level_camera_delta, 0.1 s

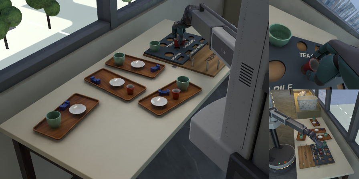R 221 866 1773, 0 100 0, -40 0 92, 28, tips 15 26 122, 23 69 123, 6 69 123, -8 28 65, -17 31 57. Base. Camera 1755, -1 56 83, 100 2 0

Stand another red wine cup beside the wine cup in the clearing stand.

R500504501500500500485t501508498i500497500m500495499r500500499l501500501 B500500500
